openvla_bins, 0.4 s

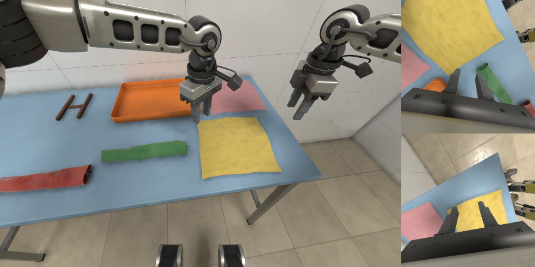R 280 -72 457, 0 66 75, -9 74 -66, 47. L 3 -55 464, 0 66 75, -68 55 -49, 35. Base. Head 0 49. Camera 443, 0 -66 -75

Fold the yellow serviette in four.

112 117 159 128 120 119 109 130 118 153 129 93 88 91 128 128 128 128 128
